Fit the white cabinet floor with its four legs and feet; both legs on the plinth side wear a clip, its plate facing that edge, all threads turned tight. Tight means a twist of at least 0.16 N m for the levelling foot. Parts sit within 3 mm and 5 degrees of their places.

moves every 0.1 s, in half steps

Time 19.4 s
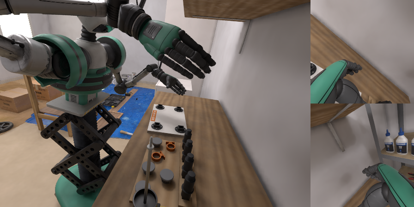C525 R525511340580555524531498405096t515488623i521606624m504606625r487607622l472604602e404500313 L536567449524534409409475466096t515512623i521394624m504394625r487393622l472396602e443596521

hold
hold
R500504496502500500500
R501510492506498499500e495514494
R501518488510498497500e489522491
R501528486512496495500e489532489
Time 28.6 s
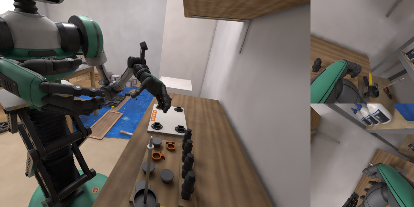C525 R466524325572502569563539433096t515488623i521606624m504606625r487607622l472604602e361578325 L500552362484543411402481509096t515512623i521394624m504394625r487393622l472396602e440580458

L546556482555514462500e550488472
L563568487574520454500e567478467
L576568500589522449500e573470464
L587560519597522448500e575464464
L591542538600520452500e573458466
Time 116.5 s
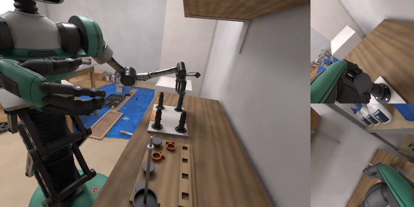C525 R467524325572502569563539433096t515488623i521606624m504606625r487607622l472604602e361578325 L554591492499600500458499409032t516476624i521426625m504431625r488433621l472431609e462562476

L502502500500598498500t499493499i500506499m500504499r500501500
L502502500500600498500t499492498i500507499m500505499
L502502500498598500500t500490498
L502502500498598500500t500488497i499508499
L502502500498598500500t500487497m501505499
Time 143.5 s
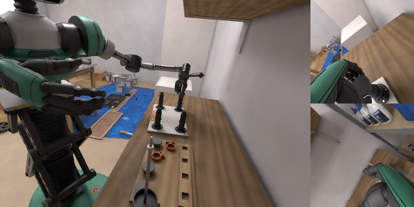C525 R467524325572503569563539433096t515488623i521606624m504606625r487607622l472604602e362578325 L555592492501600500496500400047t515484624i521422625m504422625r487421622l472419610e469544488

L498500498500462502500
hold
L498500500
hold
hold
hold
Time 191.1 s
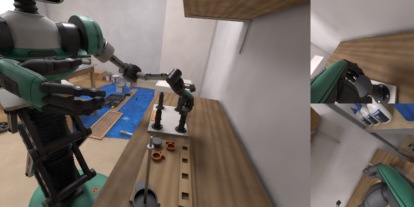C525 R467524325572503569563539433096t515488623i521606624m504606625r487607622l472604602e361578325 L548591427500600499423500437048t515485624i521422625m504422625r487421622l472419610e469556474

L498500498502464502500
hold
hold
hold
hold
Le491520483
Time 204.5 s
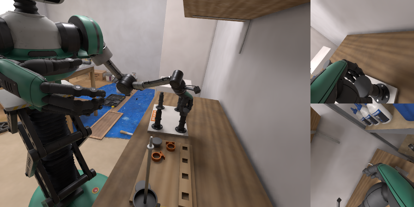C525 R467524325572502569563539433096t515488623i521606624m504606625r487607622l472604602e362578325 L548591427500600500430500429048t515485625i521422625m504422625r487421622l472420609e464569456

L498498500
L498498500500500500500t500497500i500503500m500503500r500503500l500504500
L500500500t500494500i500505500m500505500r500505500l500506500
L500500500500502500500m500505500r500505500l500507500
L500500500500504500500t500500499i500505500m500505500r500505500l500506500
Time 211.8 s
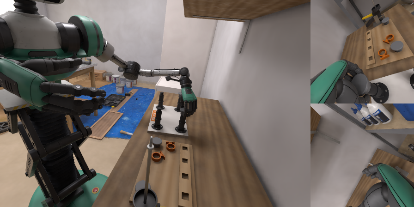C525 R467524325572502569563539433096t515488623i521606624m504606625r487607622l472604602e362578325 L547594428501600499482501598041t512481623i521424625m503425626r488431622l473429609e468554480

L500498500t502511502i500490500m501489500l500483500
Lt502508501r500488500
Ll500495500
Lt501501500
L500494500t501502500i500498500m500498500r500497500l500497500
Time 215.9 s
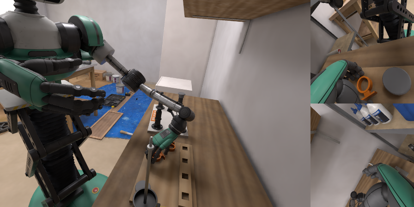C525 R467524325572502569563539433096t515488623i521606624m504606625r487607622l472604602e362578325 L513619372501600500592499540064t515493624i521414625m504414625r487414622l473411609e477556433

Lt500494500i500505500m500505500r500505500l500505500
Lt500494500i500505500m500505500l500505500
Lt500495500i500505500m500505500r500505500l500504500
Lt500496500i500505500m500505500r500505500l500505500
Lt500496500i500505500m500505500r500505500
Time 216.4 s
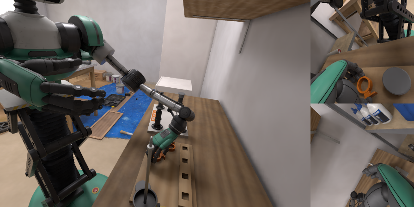C525 R467524325572502569563539433096t515488623i521606624m504606625r487607622l472604602e362578325 L513619372501600500592499540050t515486624i521421625m504422626r487422622l473420609e477556433

Lt500500501i499500500m500501500r500506500l500505500
Lt501483498i499507499m500504499l500504500
Lt503466492i499516497m500508498
Lt504455484i500524494m500512496
L500496500m501513496
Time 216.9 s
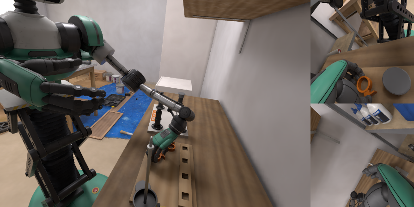C525 R467524325572502569563539433096t515488623i521606624m504606625r487607622l472604602e362578325 L513619372501600500592499540046t515482624i521421625m504421625r488427622l473424609e477556433

L500480500t504457484i499528493m501517495r500503500l500503500
L500458502
L500432506502496500500
L501410514502492498500
L502398528500482494500
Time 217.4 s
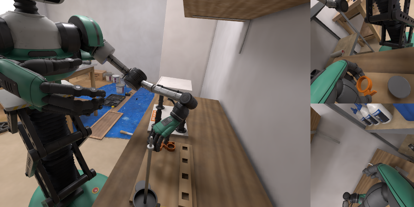C525 R467524325572502569563539433096t515488623i521606624m504606625r487607622l472604602e362578325 L513603374502600501590498544046t515482624i521421625m504421625r488430622l473427609e479555438

L500400544501472492500
L501408564501462488500
L502416576501454486500
L501422586499450484500
L501426588497448484500
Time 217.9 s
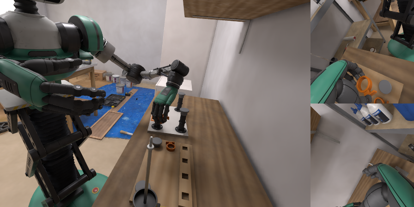C525 R467524325572502569563539433096t515488623i521606624m504606625r487607622l472604602e361578325 L514580393515599504565488575046t515482624i521421625m504421625r488430622l473427609e476554464

L501428588496446482500
L501430588494446481500
L503438589491448485500
L503448589489448487500e436500571
L503460591489446491500e426530544
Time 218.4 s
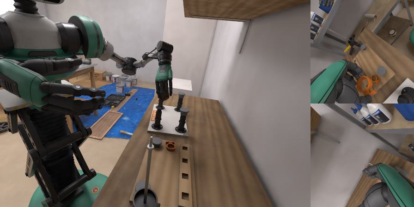C525 R466524325572502569563539433096t515488623i521606624m504606625r487607622l472604602e361578325 L515563416527596506520489597046t515482624i521421625m504421625r488430622l473427609e463549490

L504472593489446493500t503458484
L506482595486446495500
L506490597486444499500
L506498597486444503500
L506506597486444503500
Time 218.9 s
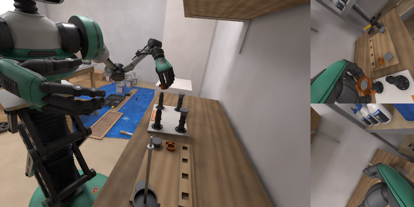C525 R466524325572502569563539433096t515488623i521606624m504606625r487607622l472604602e361578325 L516559441526596506470502595046t515482624i521421625m504421625r488430622l473427609e443561493

L506512595486446505500
L506516595485446507500
L506520595487444509500
L506526593487444509500
L508530593487446511500
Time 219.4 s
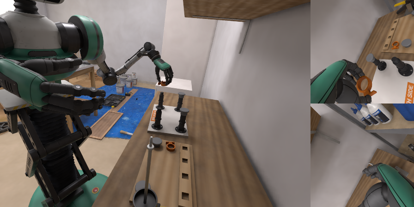C525 R467524325572502569563539433096t515488623i521606624m504606625r487607622l472604602e361578325 L517564466517598504427510568046t515482624i521421625m504421625r488430622l473427609e429569489

L508532591489446513500
L506534591491446513500
L507538589493446513500
L505538583493450513500
L506534573495456514500
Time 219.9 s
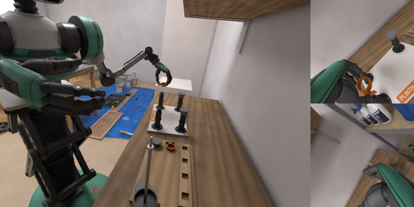C525 R466524325572502569563539433096t515488623i521606624m504606625r487607622l472604602e361578325 L518572489504600501404504526046t515482624i521421625m504421625r488430622l473427609e425570488

L505528555497466512500
L503520538499476508500
L500512520500488504500
hold
hold
hold
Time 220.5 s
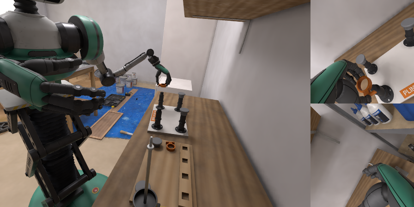C525 R467524325572502569563539433096t515488623i521606624m504606625r487607622l472604602e361578325 L519576496499600500401499512046t515482624i521421625m504421625r488430622l473427609e426570488

L498514498
L496528496
L496540496502498500500
L494546498
L496540500500500498500
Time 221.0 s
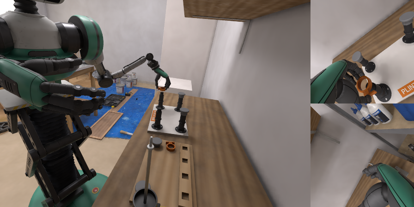C525 R467524325572502569563539433096t515488623i521606624m504606625r487607622l472604602e361578325 L518583496499600501401499511046t515482624i521421625m504421625r488430622l473427609e422572485

L498532500
L500526498
L500522500
L500512500
L500504500
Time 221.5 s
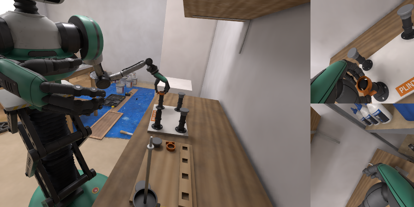C525 R467524325572502569563539433096t515488623i521606624m504606625r487607622l472604602e361578325 L518590496500600501401500511046t515482624i521421625m504421625r488430622l473427609e419574483

hold
hold
L500506500
L498512500
L498518500
L500518500
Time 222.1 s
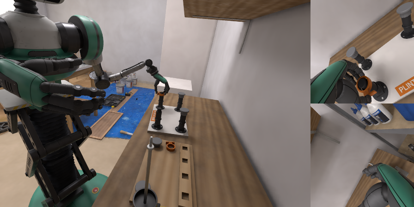C525 R466524325572502569563539433096t515488623i521606624m504606625r487607622l472604602e361578325 L518592496500600501401500511046t515482624i521421625m504421625r488430622l473427609e419574482

L500520500
L500524500
L500524500
hold
hold
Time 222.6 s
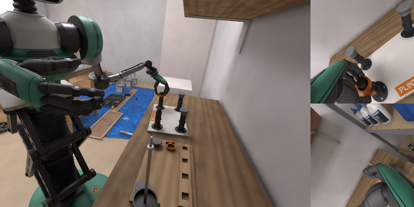C525 R466524325572502569563539433096t515488623i521606624m504606625r487607622l472604602e361578325 L518593495501600501401501511046t514482624i521421625m504421625r488430622l473427609e418575482

hold
L500528502498500506500
L500542502493500507500
L500548502493500507500
L500550504493500507500
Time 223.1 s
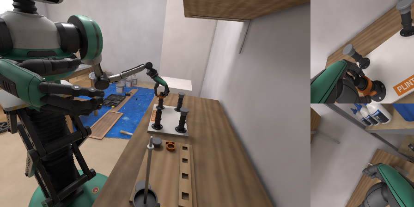C525 R466524325572502569563539433096t515488623i521606624m504606625r487607622l472604602e361578325 L518597496500600499401500511046t514482624i521421625m504421625r488430622l473427609e418575481

L498546502493500507500
L498542502495500508500
L498538502
L498534502
hold
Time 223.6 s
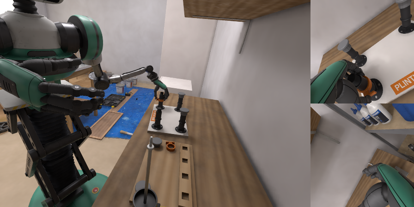C525 R466524325572502569563539433096t515488623i521606624m504606625r487607622l472604602e361578325 L518603496497600496401498511046t514482624i521421625m504422625r488430622l473427609e419575481

Lt505457483i500527494m501515497
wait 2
L498520500t502477495i499514498m500508499
L498516500t499500500i499500500m500501500
L498514500t500501500i499499500m500499500r500499500l500499500
L498510500498500504500t500501500i500499500m500499500r500498500l500498500
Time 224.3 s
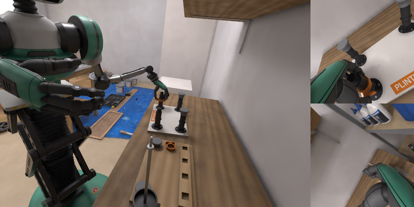C525 R466524325572502569563539433096t515488623i521606624m504606625r487607622l472604602e361578325 L518604496496600496401497511050t514484624i521419625m504420625r488429622l473427609e419575481

L498500502t500501500i500499500m500499500r500497500l500497500
L498492502t500502500i500498500m500498500r500496500l500496500
Lt500510500i500492500m500492500r500488500l500491500
Lt500507500i500492500m500492500r500488500
Li500496500m500496500
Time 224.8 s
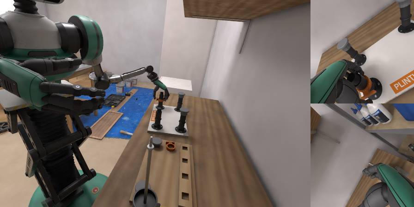C525 R466524325572502569563539433096t515488623i521606624m504606625r487607622l472604602e362578325 L517604496496600495401496511065t514492624i521412625m504412625r487418622l473418609e419575481

Lt501500500i500502500m500501500l500496500
L500496500t501497500m500503500r500502500l500499500
L500482498i500505500m500505500
L500462498t500495500i500502500m500501500
L500438500502500498500t501481499i499509500m500504500
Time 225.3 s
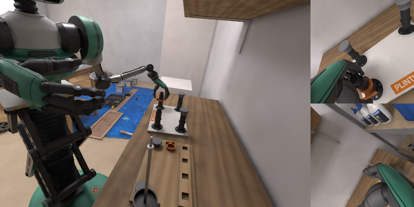C525 R467524325572502569563539433096t515488623i521606624m504606625r487607622l472604602e361578325 L517600496496600495401496511058t515489624i521416625m504415625r488417622l473416609e419575482

L504420496502502496500t500496500i500503500m500501500
L514416477499510492500t500505500i500501500m500502500
L526424456495522488500
L540444435493532483500
L549464420494540479500i500499500
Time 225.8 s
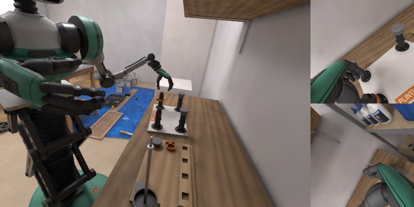C525 R466524325572502569563539433096t515488623i521606624m504606625r487607622l472604602e361578325 L523581487504600493403506525055t515488624i521418625m504417625r487417622l473416609e426572485

L551474414494542477500
L549476414494544475500
L546478409496544476500
L540484405500546476500e542500483
L528494402504548480500
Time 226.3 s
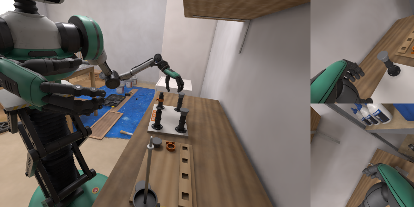C525 R466524325572503569563539433096t515488623i521606624m504606625r487607622l472604602e361578325 L536575463520597485425525561056t515489624i521418625m504417625r487417622l473416609e437572483

L515504397507550485500
L499516396511548489500
L487524397513548493500
L476528400514548497500
L470534403516546499500
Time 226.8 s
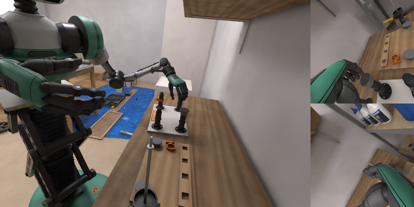C525 R467524325572502569563539433096t515488623i521606624m504606625r487607622l472604602e362578325 L536579436521597486461522590056t515489624i521418625m504417625r487417622l473416609e444570481

L466538407516544501500
L461540408514544505500
L457542412513542507500
L455544414513542509500e533500471
L453544416513540511500
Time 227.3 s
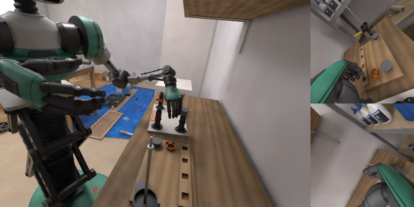C525 R467524325572503569563539433096t515488623i521606624m504606625r487607622l472604602e362578325 L525590412512599493499508600056t515489624i521418625m504417625r487417622l473416609e453568477

L453544418511538511500
L456542428509534511500
L459536438507530511500
L468528453505524508500
L477520468503516506500
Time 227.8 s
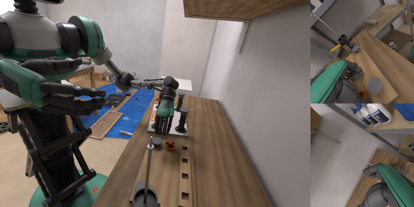C525 R467524325572502569563539433096t515488623i521606624m504606625r487607622l472604602e362578325 L513600394502600499529500596056t515489624i521418625m504417625r487417622l473416609e460569467

L487510483502508504500
hold
hold
hold
L500514500
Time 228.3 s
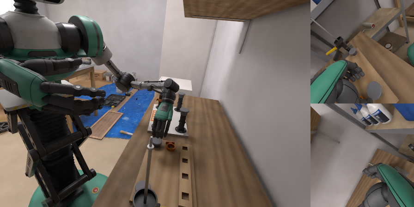C525 R467524325572502569563539433096t515488623i521606624m504606625r487607622l472604602e362578325 L512602392500600500532500595056t515489624i521418625m504417625r487417622l473416609e460569465

L500528500
L498544500
L498552500
L498554500
L500546500
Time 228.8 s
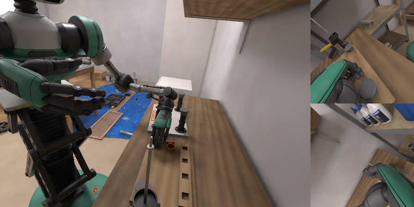C525 R467524325572503569563539433096t515488623i521606624m504606625r487607622l472604602e362578325 L511613392500600500532500595056t515489624i521418625m504417625r487417622l473416609e458571465

L500536500
L500526500
L500514500
hold
hold
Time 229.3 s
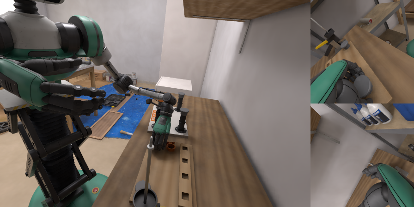C525 R467524325572502569563539433096t515488623i521606624m504606625r487607622l472604602e362578325 L511619392500600500532500595056t515489624i521418625m504417625r487417622l473416609e457572464

hold
Lt500495500i500505500m500505500r500505500l500504500
hold
Lt500495500i500505500m500505500r500505500l500504500
Lt500496500i500505500m500505500r500506500l500504500
Lt500496500i500505500m500505500r500506500l500504500
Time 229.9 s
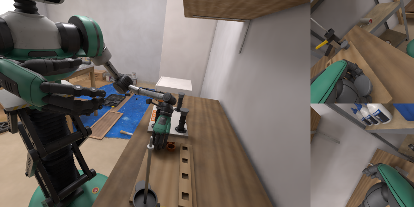C525 R467524325572502569563539433096t515488623i521606624m504606625r487607622l472604602e362578325 L511619392500600500532500595043t515483624i521425625m504425625r488425622l473422609e457572464

Li500505500m500505500r500506499l500504500
Lt500496500i500505500m500505500r500506499l500504500
Lt500501500i500501500m500505500r500506500l500504500
Li500499500m500505500l500504500
Lt500498500i500502500m501500500r500503500l500506500
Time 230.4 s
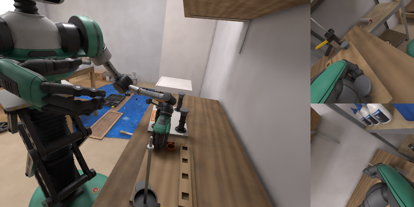C525 R467524325572502569563539433096t515488623i521606624m504606625r487607622l472604602e362578325 L511619392500600500532500595039t515483624i521428626m504431626r488434622l473428609e457572464

Lt500490499i500505499m500500499l500505500
Lt501485498i500508499m500501499
L500490500m500503499
L500474500i499508499m500505499r500501500l500502500
L500448502i499509498
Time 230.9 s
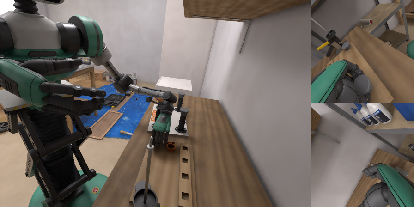C525 R467524325572502569563539433096t515488623i521606624m504606625r487607622l472604602e362578325 L511616392500600500532500595034t515478624i521429626m504430625r488435621l473433609e457571464

L500426504500498500500r500501500
L499408512498494498500e505490514
L500400522498488496500
L501402536497478492500t501488498
L502410554495468488500t501487497i500509498
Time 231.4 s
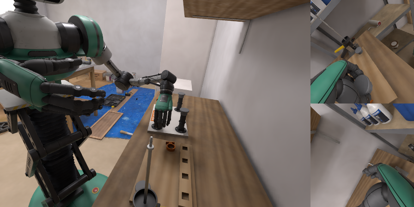C525 R467524325572502569563539433096t515488623i521606624m504606625r487607622l472604602e361578325 L512591398505600498520501598033t515478624i521429625m504431625r488436621l473434609e458568471

L500426568493460485500t501485497i500510498m500505499
L502446578491454485500t501484497i500511498e432512549
L503466583489452485500t501485497
L505482583487450485500m501506498
L507492585485450487500
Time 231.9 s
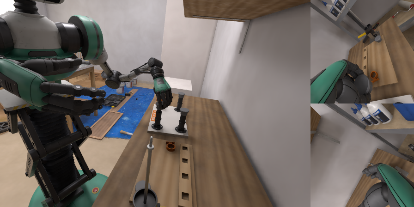C525 R467524325572502569563539433096t515488623i521606624m504606625r487607622l472604602e361578325 L513580419521597493478511597032t515477624i522429625m504431625r488436621l473434609e439571482

L507496589485450489500
L508498591487450493500
L509498589486448499500
L509498589486448503500
L509496589488448505500e460512477
